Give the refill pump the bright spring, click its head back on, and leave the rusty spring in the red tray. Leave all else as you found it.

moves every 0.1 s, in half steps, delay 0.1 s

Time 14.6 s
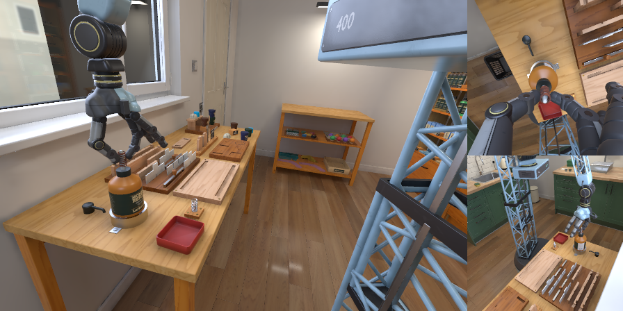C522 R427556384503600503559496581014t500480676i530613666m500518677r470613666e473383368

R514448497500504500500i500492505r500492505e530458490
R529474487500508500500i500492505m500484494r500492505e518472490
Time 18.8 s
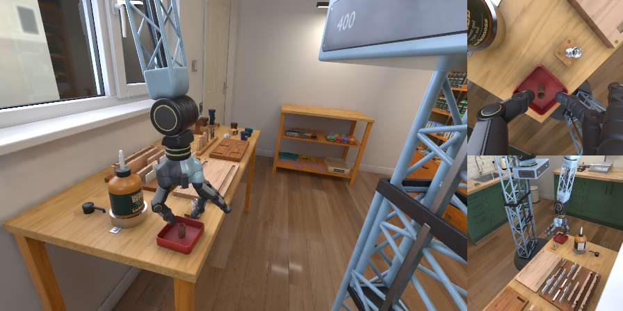C522 R472592373504600502591496540038t500468676i530621660m500530678r470621660e459408368

R517482598
R517488595
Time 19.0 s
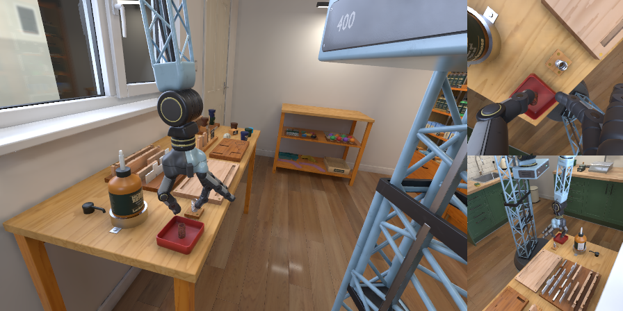C522 R473590380504600502591495540038t500468676i530623658m500530678r470623658e462407372

R513500574i500502498r500502498
R507506549i500503497r500503497
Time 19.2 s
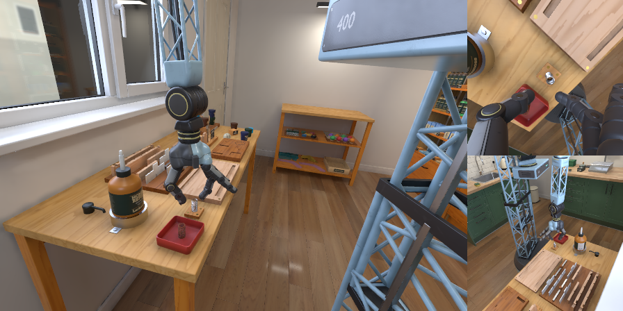C522 R475590390504600502591495540038t500468676i530622659m500530678r470622659e468405380

R504508521
hold
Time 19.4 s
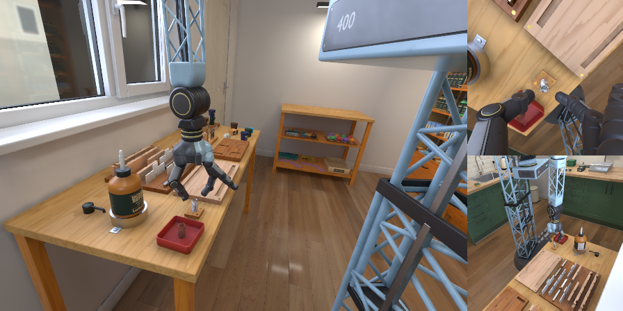C522 R476590394504600501591496540038t500468676i530622659m500530678r470622659e472406385

hold
hold
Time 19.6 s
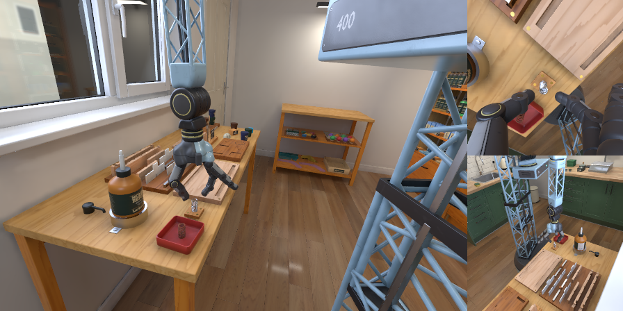C522 R476591394504600502591496540038t500468676i530622659m500530678r470622659e472406385

R500500500
R500502500t500502500i500502498m500499500r500503498
R500510500t500505500m500496500
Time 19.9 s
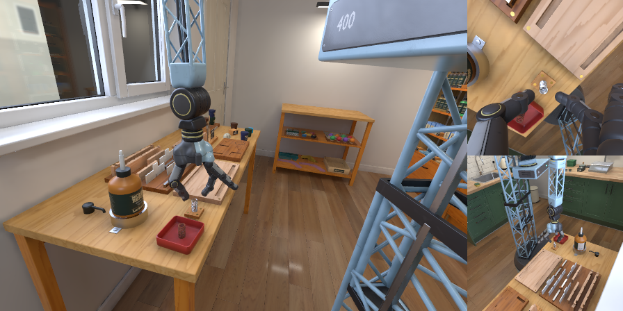C522 R476591394504600502591496540038t500468676i530622659m500530678r470622659e472406385

R500520500
R500526500t500505500i500503497m500496500
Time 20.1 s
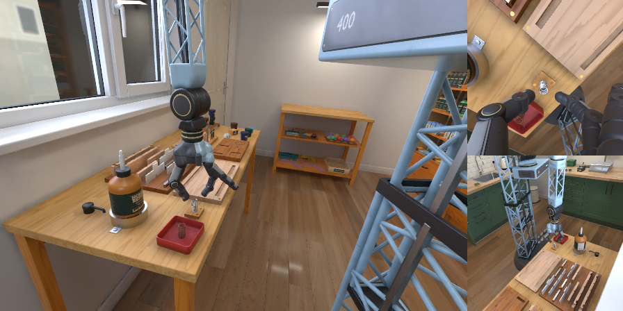C522 R476591394504600502591496540036t500469676i530621660m500529678r470623658e472407385

R499528502t500505500m500496500
R500528500t500505500m500496500
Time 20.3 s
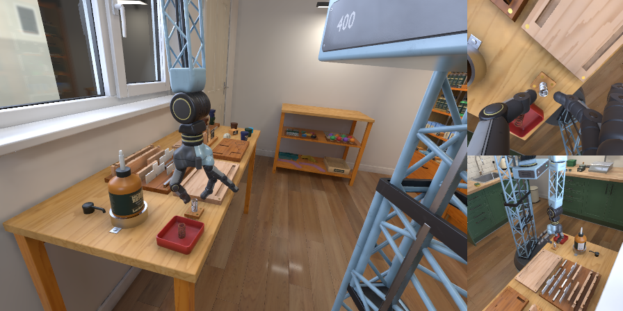C522 R476595394504600501591495540029t500473676i530621660m500526678r470624657e471411386

R500524500t500505500m500496500
R500514500t500505500m500496500
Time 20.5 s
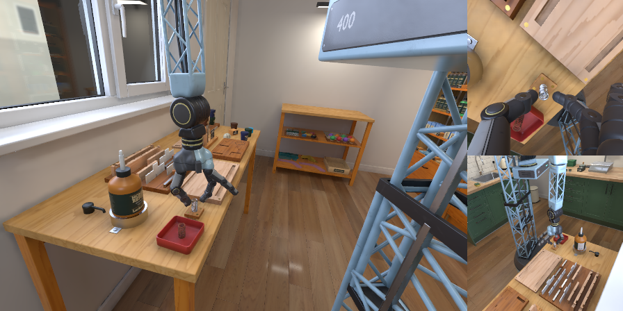C522 R476597394504600501591495540025t500475676i530621661m500524678r470624657e470413386

Rt500505500m500496500
Rt500505500m500496500
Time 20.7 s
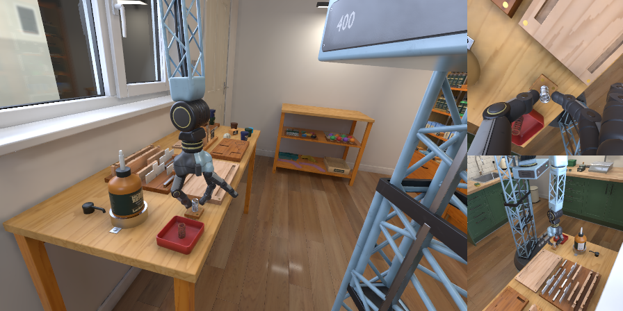C522 R476599394504600501591495540019t500478676i530621661m500521678r470625657e470415386

Rt500499500m500496500
Rt500503499m500496499r500499501
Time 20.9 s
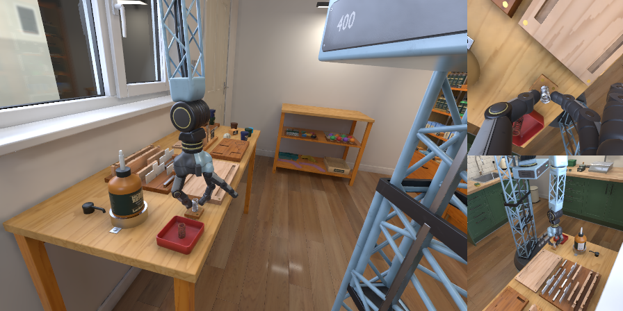C522 R476599394504600502591496540017t500480676i530621661m500520678r470625657e470415386

Rt500507497i500501499m500490496r500494505
Rt500512495i500496503m500485493r500493506
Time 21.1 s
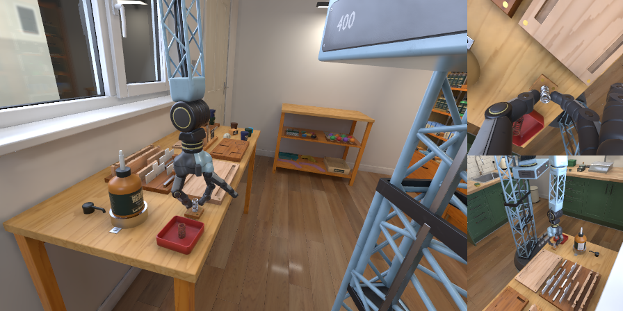C522 R476599394504600502591496540017t500479676i530621661m500519678r470624657e470414386

Rt500512495i500493505m500484493r500492506
R500496500t500512496i500493506m500484494r500492506
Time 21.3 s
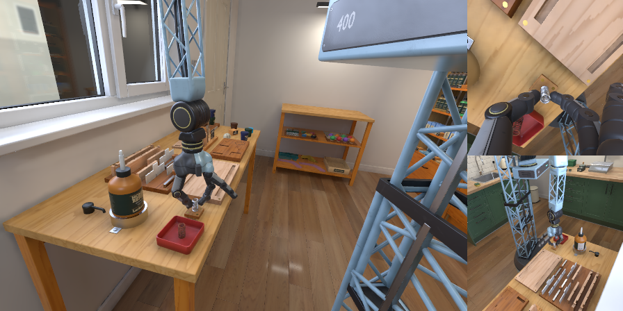C522 R476599394504600502591496540015t500480675i530617664m500518677r470619661e470415386

R500482500i500496503r500492506
R498462499i500498501r500492505
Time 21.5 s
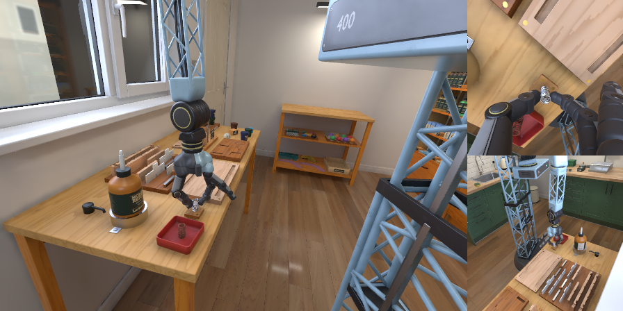C522 R476598394504600502591496540014t500481675i530611669m500518677r470615665e470413386

R489440498500494500500i500498501r500492505
R474422496500486500500i500497502r500492505
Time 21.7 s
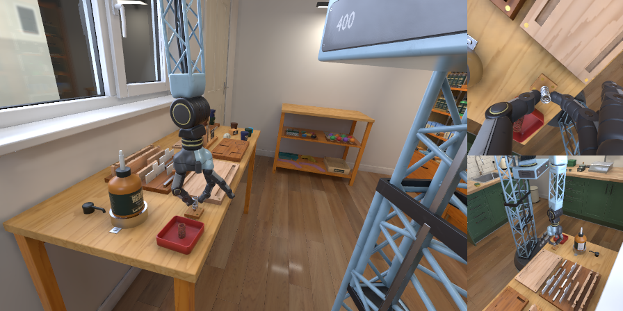C522 R476595394504600502591496540014t500481675i530610669m500518677r470611667e471411386

R454412490500480500500i500495503r500492505
R438408485500478500500r500492505
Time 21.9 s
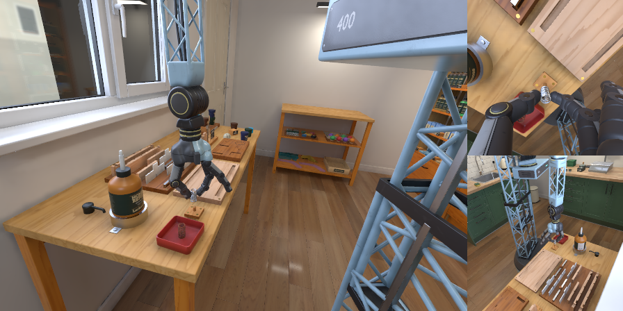C522 R473588394504600502590496544014t500481675i530608670m500519677r470607670e472403383

R428408486498476499500i500497502r500491504e520420463
R424410486499476497500i500497501e525426471
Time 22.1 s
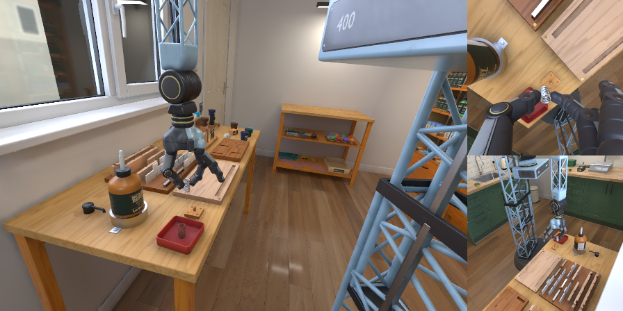C522 R465576392503600503585496553014t500481675i530605672m500519677r470601674e474390377

R421414487500476500500e527434475
R420416486500476500500
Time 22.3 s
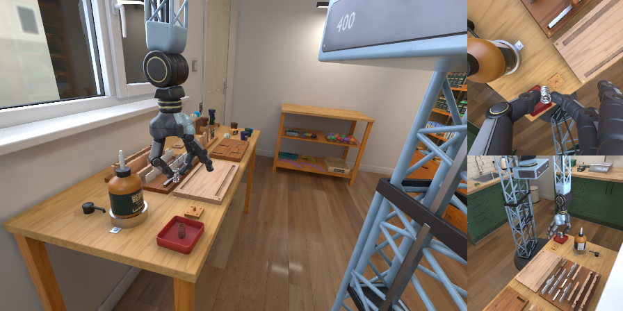C522 R458567391504600503580495560014t500481675i530603673m500519677r470596675e477383374

R416420483498476499500i500496502r500499501
R413422484498476499500i500495503
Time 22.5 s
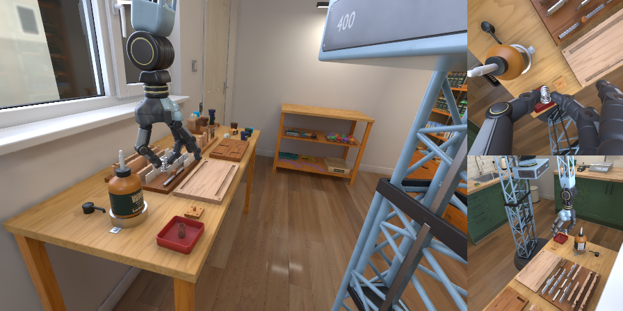C522 R451560389504600503576495565014t500481675i530602673m500519677r470595675e478380372

R413426484499476502500
R416434483499478502500e515474491
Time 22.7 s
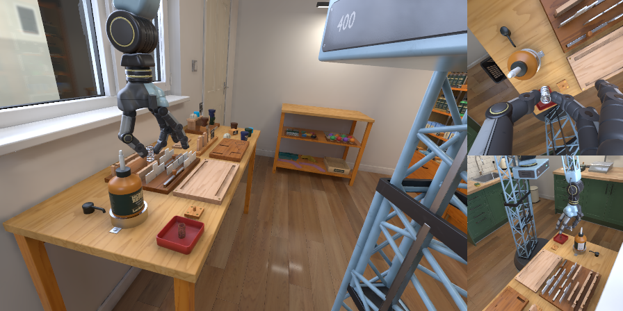C522 R440550387504600504568495573014t500481675i530599675m500519677r470595676e481374369

R431458486500482500500e507492497
R450480493500488500500e497504501
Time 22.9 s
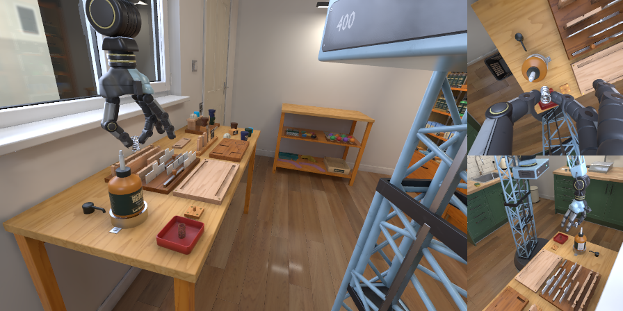C522 R432543386503600504563495578014t500481675i530597676m500519677r470595676e481372368

R474498496
R491500499499498502500
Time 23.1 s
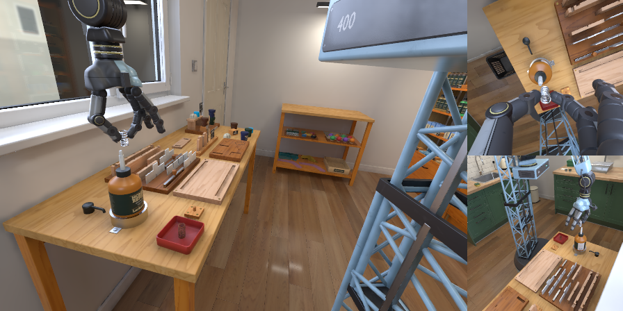C522 R428542385503600504560495580014t500481675i530597676m500519677r470595676e481373368

R500500500
hold
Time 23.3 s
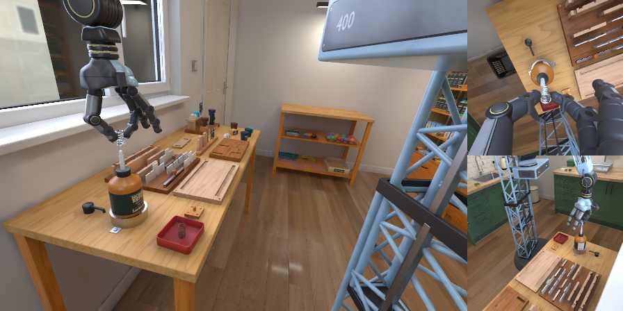C522 R427542385503600504559495580014t500481675i530597676m500519677r470595676e481373368

R500502500
R500510496
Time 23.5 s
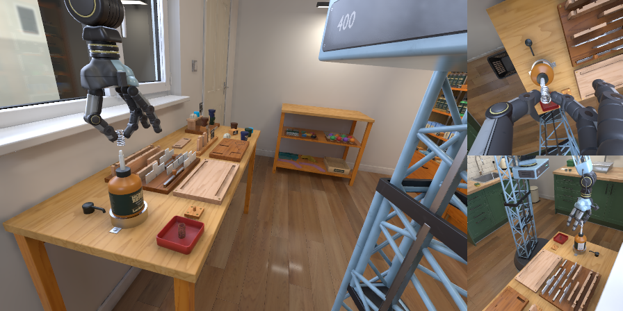C522 R427542385503600504559495580014t500481675i530597676m500519677r470595676e481373368

R501520494
R500524496
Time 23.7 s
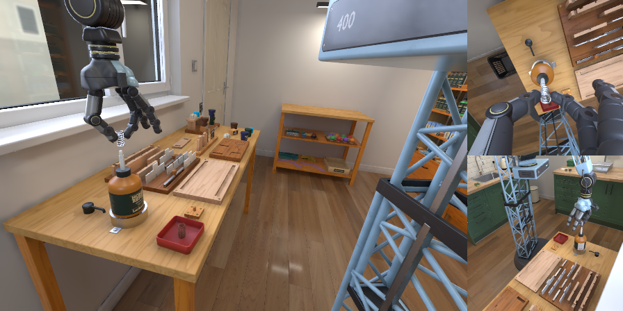C522 R427544384503600504559496580014t500481675i530597676m500519677r470595676e480374368

R500524500
R500522500
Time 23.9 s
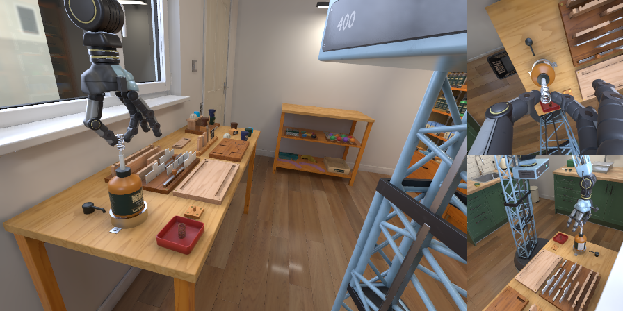C522 R427546384503600504559495580014t500481675i530597676m500519677r470595676e478376368

R501522498
R499524497
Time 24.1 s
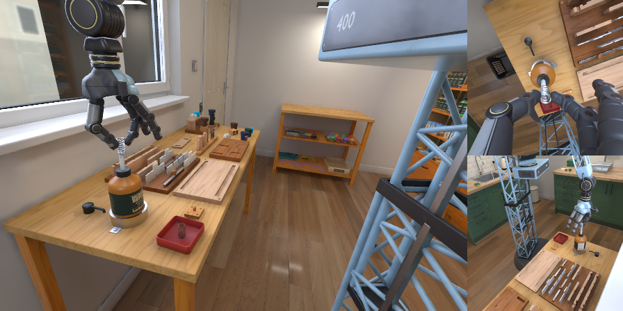C522 R427549384503600504559495580014t500481675i530597676m500519677r470595676e477378368

R500530500
R500540500
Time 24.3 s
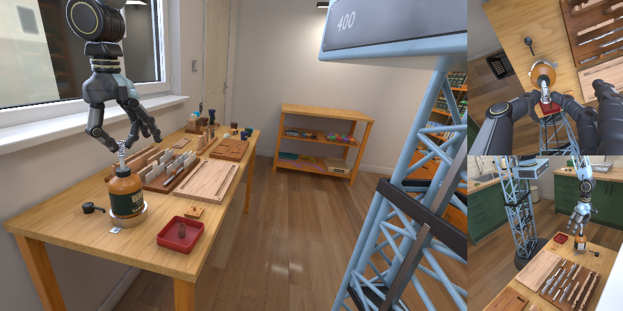C522 R427550384503600504559495580014t500482675i530597676m500519677r470595676e476378368

R502544501
R503536499
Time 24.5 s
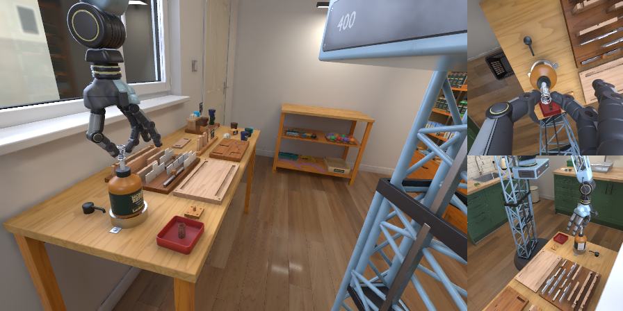C522 R427554384503600504559496580014t500481675i530597676m500519678r470595676e474381369

R503524499
R500512500
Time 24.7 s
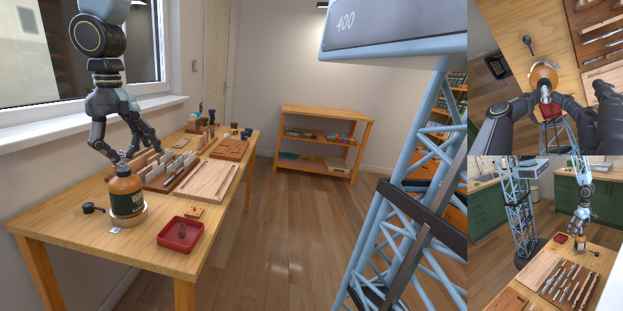C522 R427558384503600503559496580014t500481676i530597676m500519678r470595676e472384369

hold
hold
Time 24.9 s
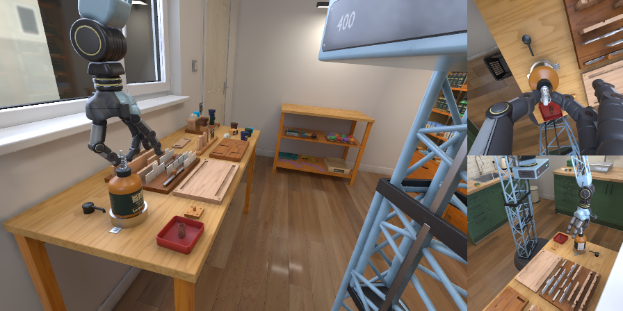C522 R427560384503600504559496580014t500481676i530597676m500519677r470595676e471385369

hold
hold
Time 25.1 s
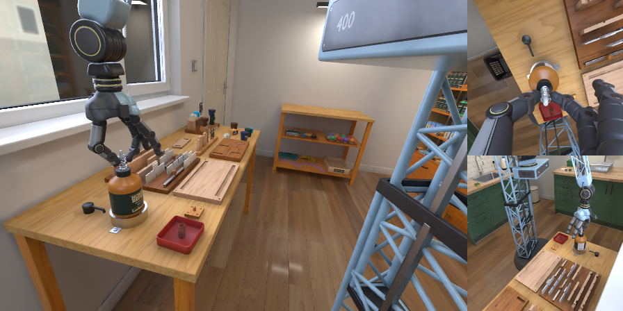C522 R427560384503600504559495580014t500481676i530597676m500519678r470595676e471386369

Rt500505498m500491497
R502502501t500499500m500499500
Rm500501500
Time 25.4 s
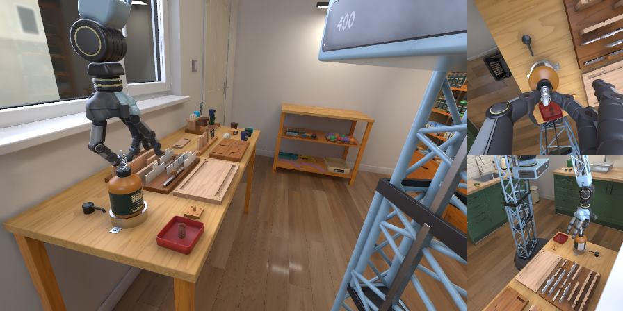C522 R427560384503600504559495580015t500481676i530597676m500519678r470595676e471386369

hold
Rt500500499m500501500
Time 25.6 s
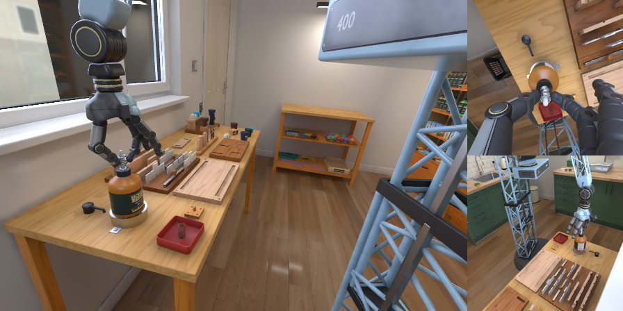C522 R427560384503600504559495580017t500479676i530597676m500519678r470595676e471386369

Rt500499500m500501500
Rt500495500i500502499m500505500r500502499
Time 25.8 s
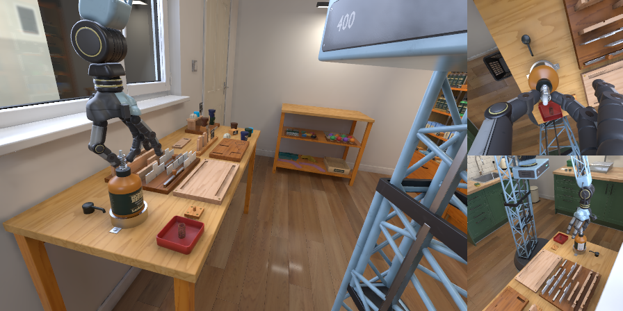C522 R427560384503600504559495580018t500479676i530597676m500520678r470595676e471386369

R500496500t500489500i500514492m500509500r500515492
R500480500t500487500i500520487m500512500r500517491e512486503
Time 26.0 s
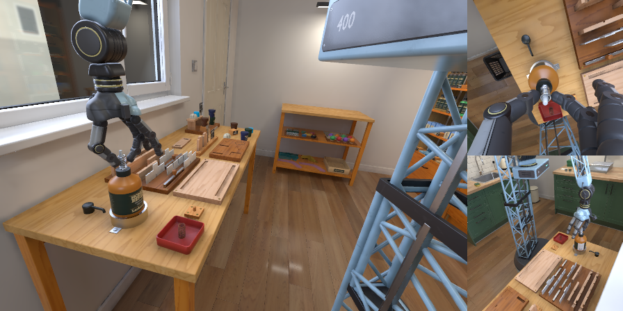C522 R427560384503600504559495580022t500477676i530598676m500522678r470595676e471386369

R498462499t500488500i500519487m500511500r500520488e522474502
R494450501i500515488r500516489e524466499
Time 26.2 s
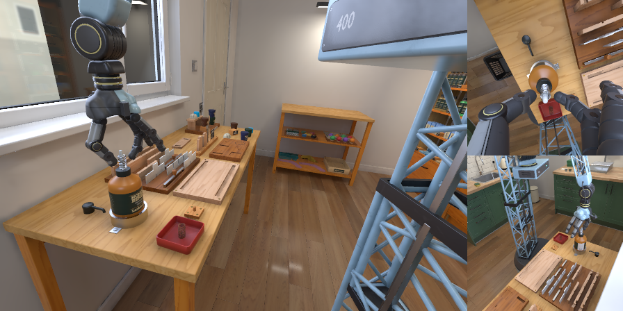C522 R427558384503600504559495580037t500469676i530611668m500529678r470608669e472385369

R486450501i500510492r500513490e521470496
R460480504i500507495r500508493e501502503
